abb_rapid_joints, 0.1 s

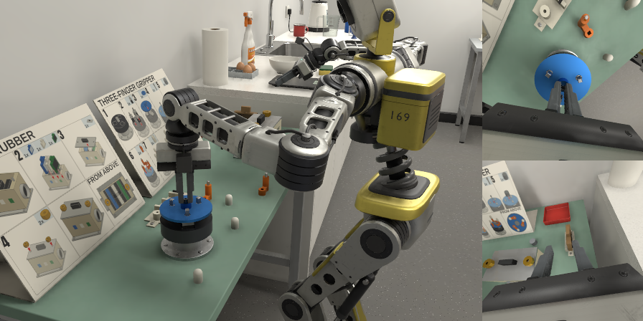R joints 54 88 -53 128 -111 40 26, 471 -286 205, 75 32 -58, 39 -92 0, 37. L joints 111 109 -103 117 -93 100 -40, 260 488 128, 0 0 -100, -74 -67 0, 8. Torso joints 369. Base. Camera -350 1177 603, 51 -76 -39, -83 -56 1
T_ROB_R: MoveAbsJ [54.1,87.9,-52.7,127.5,-110.9,40.0,26.0], vmax, fine, tool0;
T_ROB_R: g_MoveTo 37.4;
T_ROB_L: MoveAbsJ [111.1,109.4,-102.7,117.1,-92.7,99.8,-39.5], vmax, fine, tool0;
T_ROB_L: g_MoveTo 8.4;
Set_torso [368.7];
Set_base [0.0,0.0,0.0];

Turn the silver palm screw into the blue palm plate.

T_ROB_R: MoveAbsJ [54.0,88.0,-52.8,127.5,-111.1,39.8,26.1], vmax, fine, tool0;
T_ROB_L: MoveAbsJ [110.0,109.6,-101.8,117.7,-92.9,99.3,-65.7], vmax, fine, tool0;
T_ROB_L: g_MoveTo 0.0;
Set_base [-0.1,0.0,0.0];
